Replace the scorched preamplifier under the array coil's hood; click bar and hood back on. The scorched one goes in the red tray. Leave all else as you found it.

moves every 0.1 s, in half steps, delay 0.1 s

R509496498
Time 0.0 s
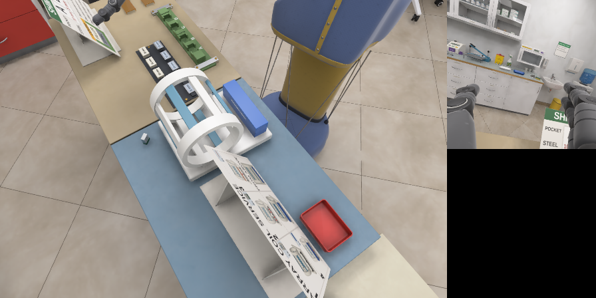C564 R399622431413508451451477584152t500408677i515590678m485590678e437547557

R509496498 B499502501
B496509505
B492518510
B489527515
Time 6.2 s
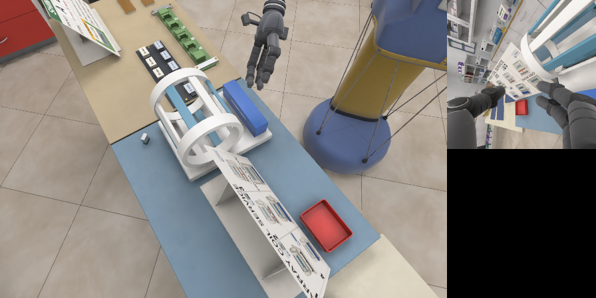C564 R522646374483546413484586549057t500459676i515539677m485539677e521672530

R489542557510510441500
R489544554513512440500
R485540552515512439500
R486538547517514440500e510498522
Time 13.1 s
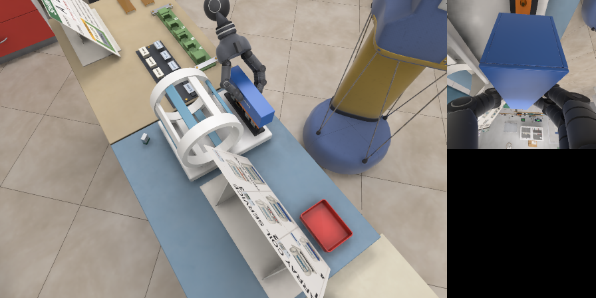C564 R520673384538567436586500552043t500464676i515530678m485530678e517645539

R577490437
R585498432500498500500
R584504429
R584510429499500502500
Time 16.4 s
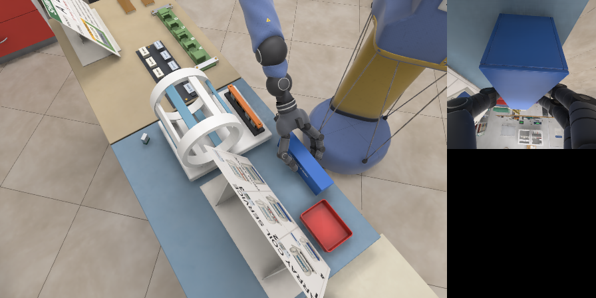C564 R564703339539567437585500552066t500455676i515543678m485543678e504603492

R502462501
R502444504
R499434509503500502500
R483440529514500508500
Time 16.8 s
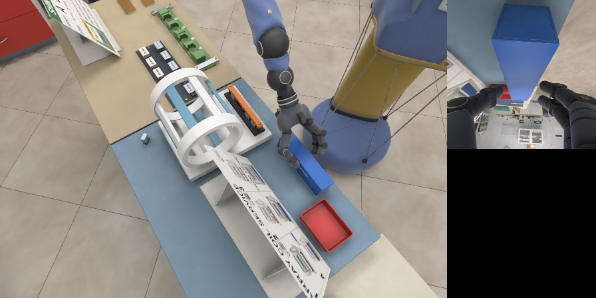C564 R563693340538567437585500552066t500455676i515543678m485543678e505602496

R466452552522500513500
R452460572528500515500e504498535
R444462583530498516500
R438464584530498516500
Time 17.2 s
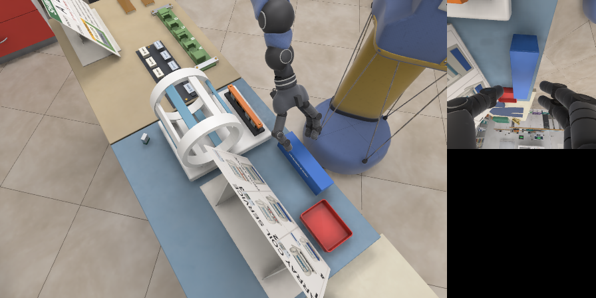C564 R555686351532579448585499552066t500455676i515543678m485544678e506601502

R436468583532500517500
R435478582532500517500
R431486580530498516500
R424494580529498517500e503488499
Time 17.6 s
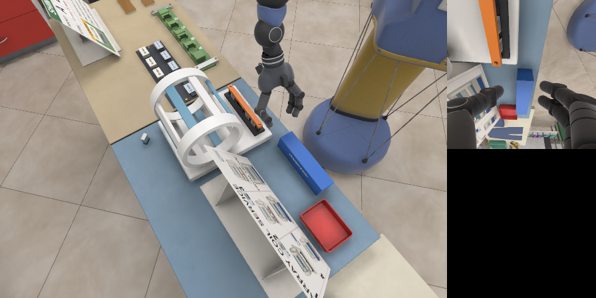C564 R541681369524590464585498552066t500455676i515543678m485544678e507601507

R422500579529500517500
R423504578531500518500
R428504578531500518500
R437500570529500517500e508446484
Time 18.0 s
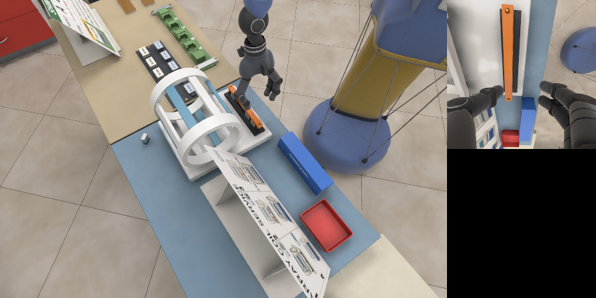C564 R524681386513598482585498553066t500455676i515543678m485544678e507600509

R447500561526500515500e514422485
R458498551522500513500e517412482
R469498540517500510500e518422485
R481498524512500507500e513446487
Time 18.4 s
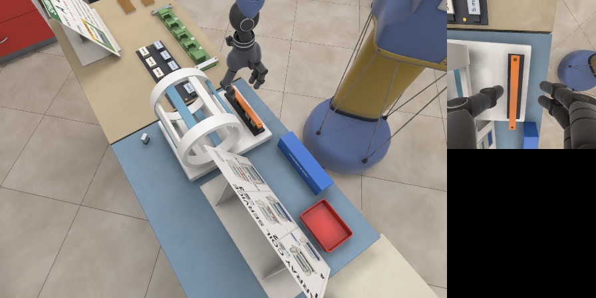C564 R513682398504600498585497552066t500455676i515543678m485544678e509587507

R491496511e505474491
hold
hold
R503500499t500501500i500499500m500499500
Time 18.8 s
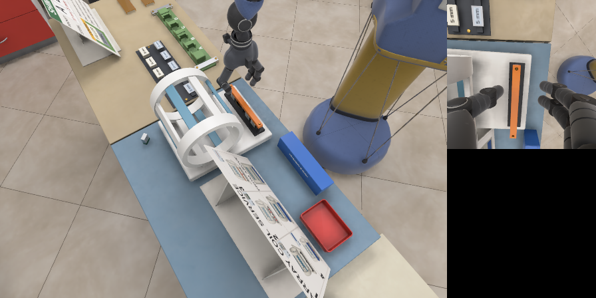C564 R511682400502600502585497552066t500455676i515543678m485544678e511579506

R498510496t500509500i500491500m500491500e502490492
R491524495t500512500i500488500m500488500e507474488
R489532496t500512500i500488500m500488500e508468486
R491534495t500503499i500497499m500497499e506472485
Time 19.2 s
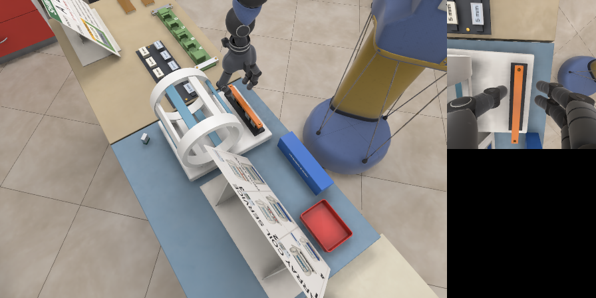C564 R509687399502600502585497552045t500466677i515533678m485533678e513574502

R497530498t500512497i500490498m500490498e505478487
R499524502t500502500i500499500m500499500e502490492
R502512501t500510498i500491498m500492498e499500497
Rt500499502i500499501m500499501e497506501
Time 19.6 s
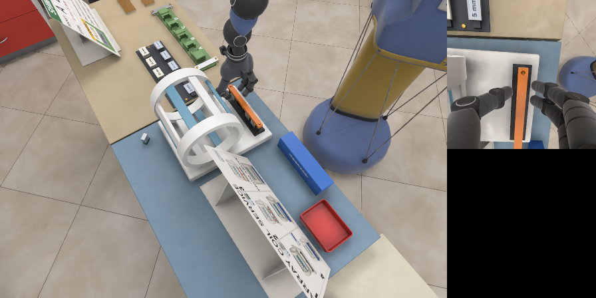C564 R508693399502600502585497552032t500473675i515527677m485528677e514570499

Rt500506499i500494499m500494499
Rt500497501i500502501m500502501
Rt500502501i500498501m500498501
Rt500502501i500497501m500497501
hold
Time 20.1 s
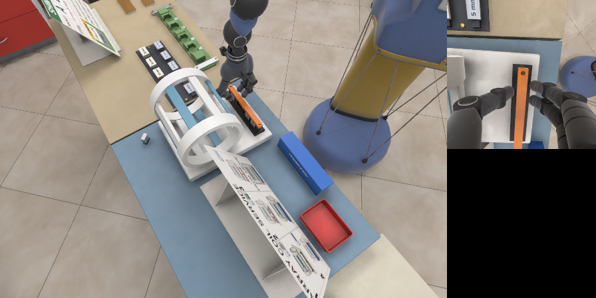C564 R508693399502600502585497552027t500475676i515525678m485525678e514570500

Rt500504500i500495500m500495500
Rt500504500i500495500m500495500
Rt500504500i500495500m500495500
Rt500504500i500495500m500495500
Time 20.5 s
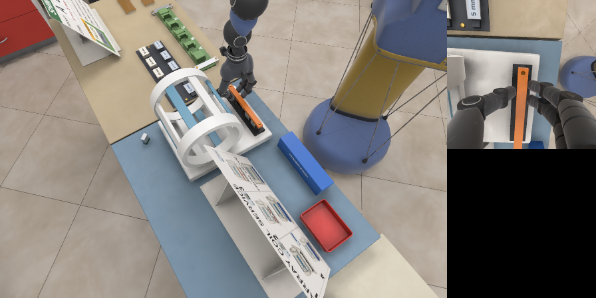C564 R508693399502600502585497552018t500479676i515519678m485520678e514570500

Rt500500501i500499500m500499500
Rt500510496i500491497m500492497
Rt500521490i500483493m500484493
R502496501t500528485i500477489m500478490
R502484501e504490500
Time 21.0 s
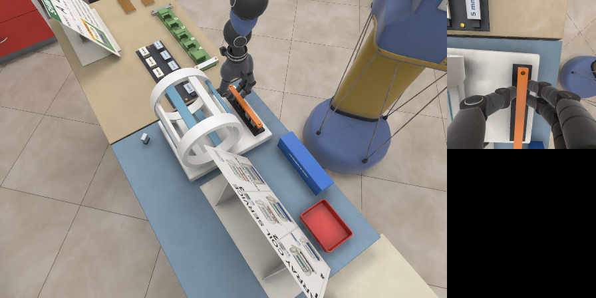C564 R508693399502600502585497552012t500482676i515517678m485517678e514570500

R502472501t500527486i500477490m500478490e511472497
R503460502e519454495
R503460502e517460499
R502460501
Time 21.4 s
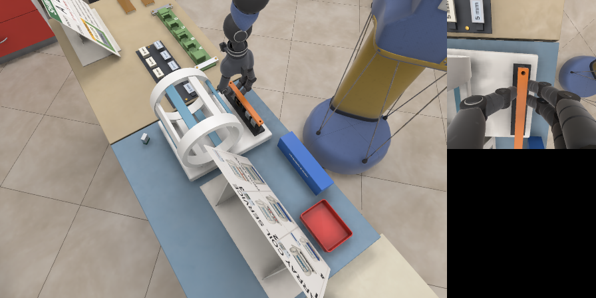C564 R508687399502600502585497552011t500483675i515517678m485517678e517562499

R502466501
R502478501
hold
hold
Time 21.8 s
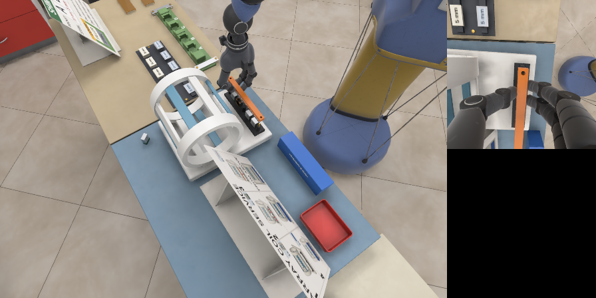C564 R508682399502600502585497552011t500483675i515517678m485517678e519559500

hold
R500490516
R494484534497500501500
R484482551495500501500e516492556
R474484559493500500500e534458553
